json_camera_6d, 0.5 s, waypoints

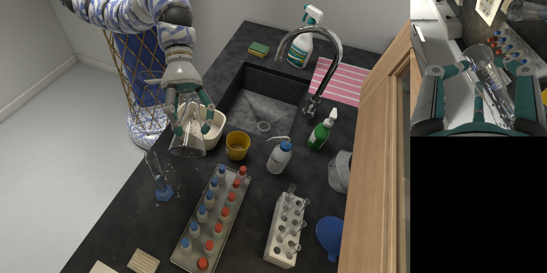R -42 -15 515, 10 100 0, 46 -4 89, 54, tips 0 -27 145, 34 20 146, -34 20 146. Camera 1656, 1 -58 -82
{"arm": {"position": [-0.042, -0.015, 0.515], "rotation": [-0.883, 0.090, 0.462, 0.460, -0.043, 0.887], "gripper": 0.054, "thumb": [0.000, -0.027, 0.145], "index": [0.034, 0.020, 0.146], "middle": [-0.034, 0.020, 0.146]}}

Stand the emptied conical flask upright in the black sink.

{"arm": {"position": [0.065, -0.108, 0.645], "rotation": [-0.492, -0.118, 0.863, 0.853, -0.264, 0.450], "gripper": 0.039, "thumb": [0.000, -0.018, 0.142], "index": [-0.013, 0.007, 0.120], "middle": [0.012, 0.007, 0.121]}}
